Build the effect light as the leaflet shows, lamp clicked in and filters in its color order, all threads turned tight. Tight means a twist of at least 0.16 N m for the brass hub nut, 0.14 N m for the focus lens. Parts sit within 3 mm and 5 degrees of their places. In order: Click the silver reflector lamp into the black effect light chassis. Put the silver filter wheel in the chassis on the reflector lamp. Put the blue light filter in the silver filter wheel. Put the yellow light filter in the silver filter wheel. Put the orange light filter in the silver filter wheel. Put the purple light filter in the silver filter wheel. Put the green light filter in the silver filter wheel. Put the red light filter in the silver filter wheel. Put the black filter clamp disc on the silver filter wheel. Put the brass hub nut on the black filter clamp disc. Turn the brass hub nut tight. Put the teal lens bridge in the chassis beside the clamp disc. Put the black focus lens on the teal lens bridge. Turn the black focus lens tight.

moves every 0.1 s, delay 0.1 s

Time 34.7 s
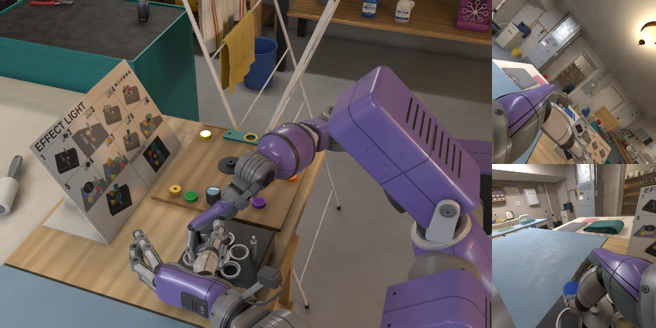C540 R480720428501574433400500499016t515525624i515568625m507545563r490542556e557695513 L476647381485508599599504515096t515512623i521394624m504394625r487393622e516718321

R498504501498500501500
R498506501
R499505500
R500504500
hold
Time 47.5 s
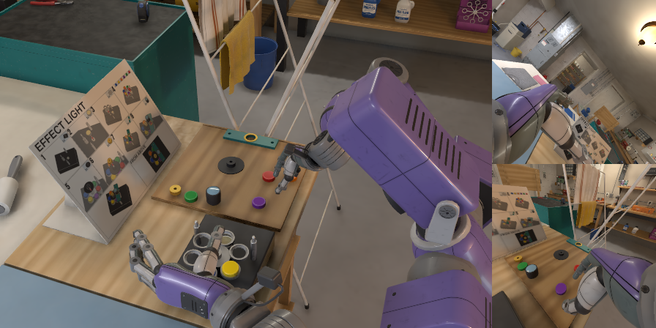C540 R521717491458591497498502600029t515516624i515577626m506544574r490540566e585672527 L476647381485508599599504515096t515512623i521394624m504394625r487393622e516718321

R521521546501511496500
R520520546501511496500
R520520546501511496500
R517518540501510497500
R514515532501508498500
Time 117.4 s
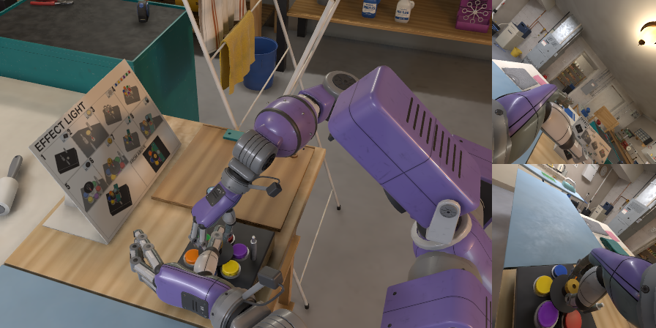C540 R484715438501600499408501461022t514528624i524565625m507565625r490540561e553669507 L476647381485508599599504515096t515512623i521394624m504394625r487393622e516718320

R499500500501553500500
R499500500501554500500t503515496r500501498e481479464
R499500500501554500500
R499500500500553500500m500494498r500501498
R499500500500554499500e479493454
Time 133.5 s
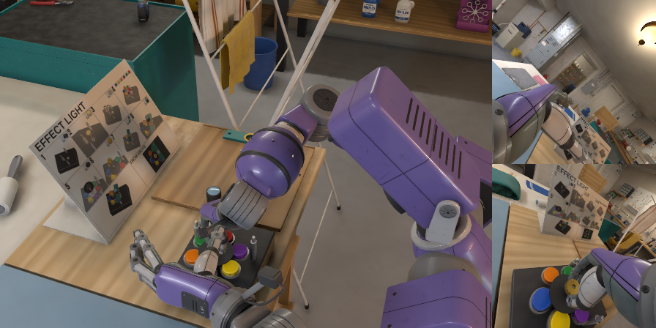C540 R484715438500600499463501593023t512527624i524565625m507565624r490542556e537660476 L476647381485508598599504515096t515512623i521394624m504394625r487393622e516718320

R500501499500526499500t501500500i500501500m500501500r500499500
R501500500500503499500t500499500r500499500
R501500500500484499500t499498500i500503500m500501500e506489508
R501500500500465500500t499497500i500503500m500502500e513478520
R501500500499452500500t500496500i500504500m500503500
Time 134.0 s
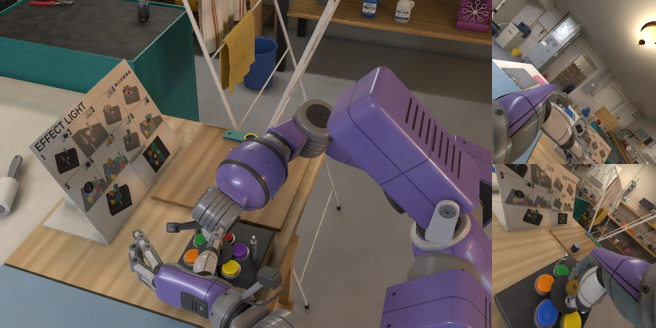C540 R483716438501600500493500600027t513525624i524566625m507567625r490542556e535661469 L476647381485508599599504515096t515512623i521394624m504394625r487393622e516718320

R501500500499444500500i500503500m500503500r500500502
R500500500499443500500t503503500i500499500m500499500r500498510
R500500500500456500500t503507500i500496500m500496500
R500500500500473500500t502506500
R500500500499488500500t501502500i500499500m499500500
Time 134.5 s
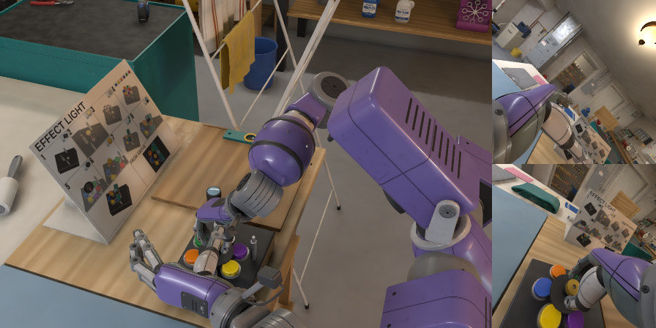C540 R484716438501600500419501559028t514525624i524568625m507568625r490540564e543658488 L476647381485508599599504515096t515512623i521394624m504394625r487393622e516718320

R500500500499496500500t500505499i500499500m500499500r500500499
Rt500509498i499497499m500497499r500500497
hold
Rr500500497
R499500500500506500500t501516495i499494498m500493497r500500497
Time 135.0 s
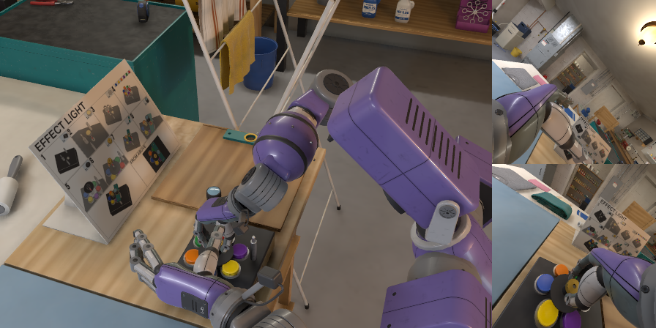C540 R484716438501600500413501549024t515527624i523566625m506567625r490540563e545659491 L476647381485508599599504515096t515512623i521394624m504394625r487393622e516718320

R499500500500513500500t503526490i499489496m499488495
R499500500500518500500t503528489i499488496m499488495r500500497
R499499501500519500500t504531487i499487496m499486494r500501497e493495482
R499499501500519500500t506534485i498485495m500484493
R499499501501520500500t509537482i497483494m500482492r500501498
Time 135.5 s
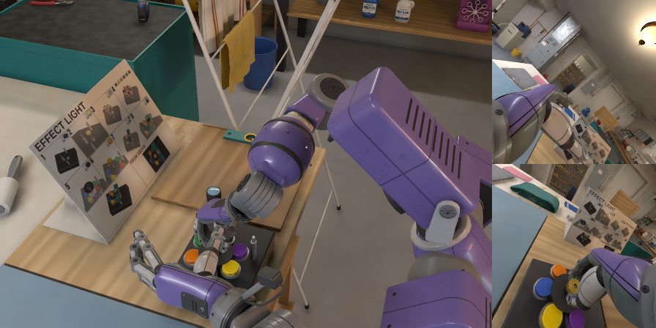C540 R484716438501600499425501566021t512529623i524564624m506566624r490540559e542658486 L476647381485508599599504515096t515512623i521394624m504394625r487393622e516718320

R499499502501520500500t510537482r500501498
R500499502500520500500
R500499502500519500500t512538482r500501499
R500499501500520500500
R500499501501520500500
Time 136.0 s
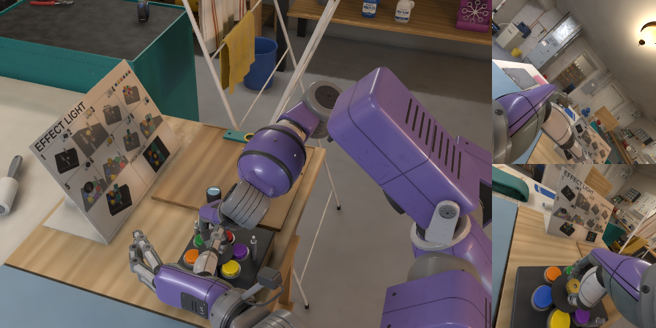C540 R484716438501600499451501587020t510530623i524563624m508566624r490542556e538658478 L476647381485508599599503515096t515512623i521394624m504394625r487393622e516718320

R500499502501519500500t514538481m498481491r500501500
R501499502500514500500
R501499502500507500500t517538481m497480491
Re500497497
hold
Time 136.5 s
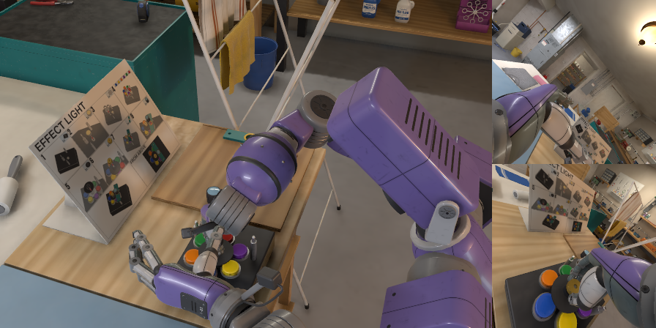C540 R483716438500600499474501597020t509530623i525563624m507566625r490543556e536660472 L476647381485508599599503515096t515512623i521394624m504394625r487393622e516718320

hold
R501500502t515533485i497486495m500484493
Rt507515496i498494498m500493497
Rt500499500i500501500m501500500
R500499502t500499500m500501500
R500498501t500499500i500502500m500502500
R500495501t501499500i500502500m499503500
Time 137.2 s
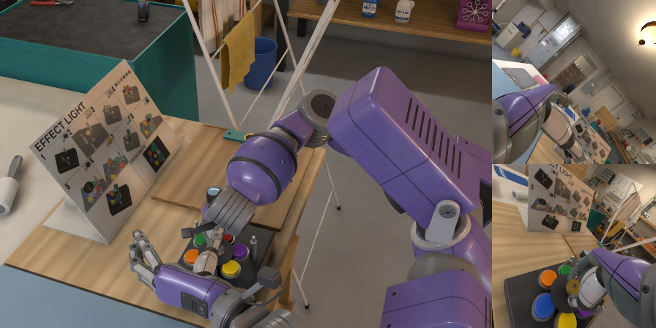C540 R484716438500600500475500597024t509527624i525565624m505567625r490543556e536659472 L476647381485508599599503515096t515512623i521394624m504394625r487393622e516718320

R500485502t501497499i500504500m500505500
R501477508500501500500t506500501i499500501m501498501r500497510
R504483524500503500500t506500501i499498501
R507494542500505500500t505499501e513495531
R508504552500507499500t502507499i499497500m501497499e517496537
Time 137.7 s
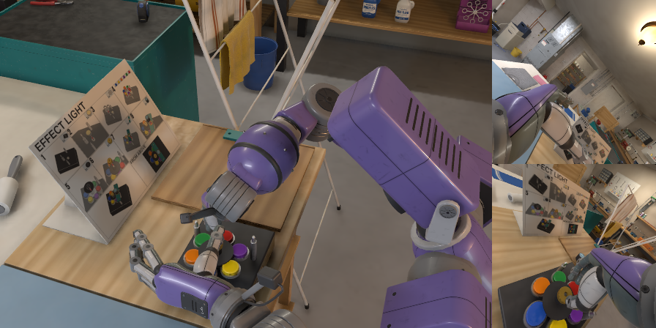C540 R484709442500600500477500597027t513525624i524567625m506568626r490540563e538656475 L476647381485508599599504515096t515512623i521394624m504394625r487393622e516718320

R508508555500507499500t502521494i498492497m500492496r500501498e520493535
R508510555500507500500t500502500i500499500m500499500r500500501e520496534
R509510555500507500500t501506498i500496499m500495499r500500499e520501534
R509510556500508500500t499491503i501505502m500504502r500500501e520504533
R509510555500507500500i500503501m500502501
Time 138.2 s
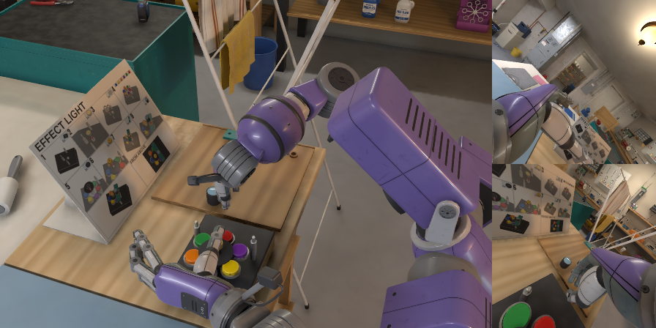C540 R489712470500600499489501599013t516534623i523562625m506563624r490540566e548655493 L476647381485508599599504515096t515512623i521394624m504394625r487393622e516718320

R508511555501507500500r500500501
R508511554501507500500i500501500
R508511555501507500500
R509510555500507500500e520508522
R509510555500507500500e519507519
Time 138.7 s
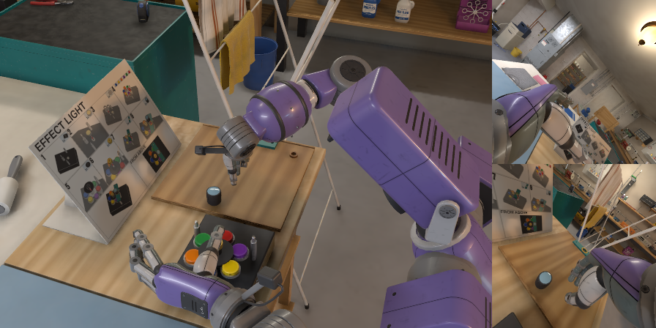C540 R493718498500600500501500600021t515529624i524565625m506565625r490540566e558659508 L476647381485508599599504515096t515512623i521394624m504394625r487393622e516718320

R508509554500507500500e518511518
R508511554501507500500
R509511555501507500500
R508510554501507501500
R509511555500507501500
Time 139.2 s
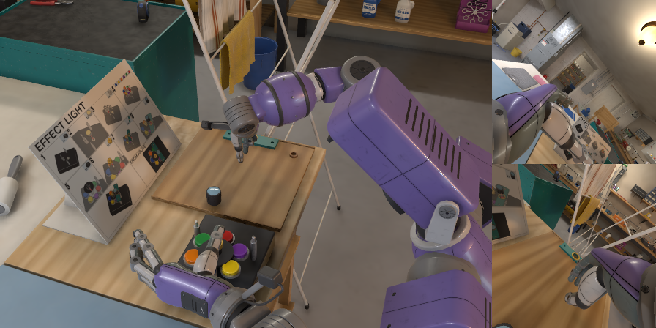C540 R498723526501600499514500599021t515529624i524565625m506565625r490540566e567665517 L476647381485508599599504515096t515512623i521394624m504394625r487393622e516718320

R508510555500507500500e507510507
R508510555501507500500e503508504
R508510553501507500500e499509502
R509511554501507500500e496512501
R508510553501507501500e491513499
